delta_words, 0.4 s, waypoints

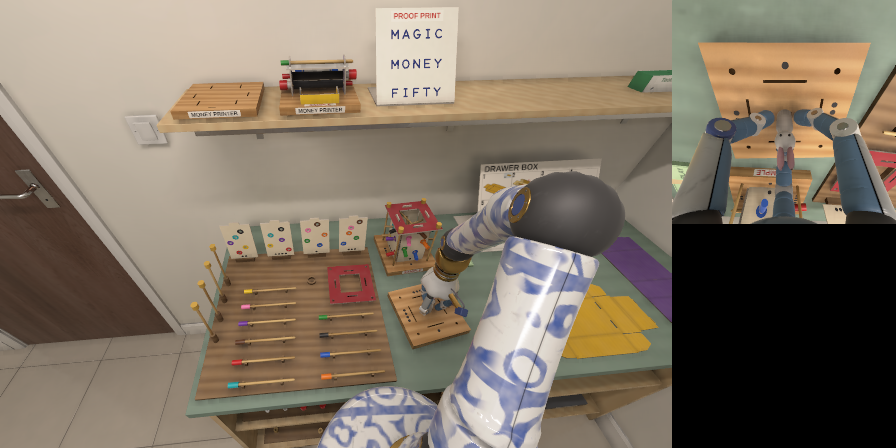R 263 714 433, -2 100 2, -97 -2 25, 27, tips 0 -22 147, 19 11 147, -19 11 146. Base. Head -2 43. Camera 1564, 0 68 73, 100 0 0

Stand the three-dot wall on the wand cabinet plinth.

R left 10 up 65 away 9 tipaway 2 cw 1 open 8t500496500i503502500m496502500 B500500500
